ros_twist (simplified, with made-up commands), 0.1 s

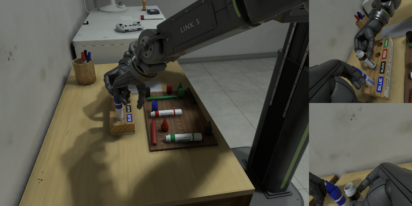R 577 67 851, -10 93 -34, 100 10 -1, 8, tips 13 24 104, 13 53 106, 6 38 53, -8 36 48, -18 35 42. L 536 163 868, 0 1 -100, -71 71 0, 31, tips 13 -18 104, 20 -61 106, 6 -61 105, -8 -34 56, -18 -32 50. Base. Camera 555 682 1195, -13 -83 -54, -99 16 -1

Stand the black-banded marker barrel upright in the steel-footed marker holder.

right_twist: {linear: {x: -0.001, y: -0.002, z: -0.016}, angular: {x: 0.00, y: 0.00, z: 0.00}}
right_gripper: {position: 0.000}
right_thumb: {thumb_x: 0.000, thumb_y: 0.000, thumb_z: 0.000}
right_index: {index_x: 0.000, index_y: 0.000, index_z: 0.000}
right_middle: {middle_x: 0.000, middle_y: 0.000, middle_z: 0.000}
right_ring: {ring_x: 0.000, ring_y: 0.000, ring_z: 0.000}
right_little: {little_x: 0.000, little_y: 0.000, little_z: 0.000}
left_twist: {linear: {x: 0.000, y: 0.000, z: 0.000}, angular: {x: 0.00, y: 0.00, z: 0.00}}
left_gripper: {position: 0.031}
left_thumb: {thumb_x: 0.000, thumb_y: 0.000, thumb_z: 0.000}
left_index: {index_x: 0.000, index_y: 0.000, index_z: 0.000}
left_middle: {middle_x: 0.000, middle_y: 0.000, middle_z: 0.000}
left_ring: {ring_x: 0.000, ring_y: 0.000, ring_z: 0.000}
left_little: {little_x: 0.000, little_y: 0.000, little_z: 0.000}
cmd_vel: {linear: {x: 0.000, y: 0.000}, angular: {z: 0.00}}
